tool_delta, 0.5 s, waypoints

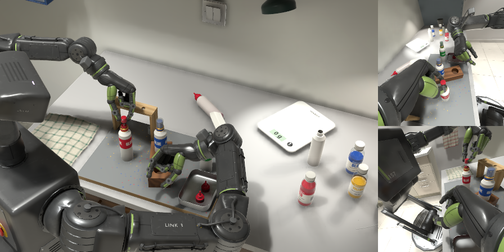R -84 1068 962, -54 63 -56, -74 -5 67, 23, tips 16 20 124, 15 74 126, 6 43 74, -10 40 66, -21 39 59. L -189 1004 1147, 4 87 -50, -100 0 -8, 4, tips 15 -34 124, 16 -61 126, 7 -44 65, -10 -42 58, -21 -40 53. Base. Camera 1187, 0 67 74, 100 0 0

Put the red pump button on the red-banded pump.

R500500500500500500499t500500500m500500500r500499499l500500499 L497502503502501501496t501493499i501506499m500500500r500500500l500500500
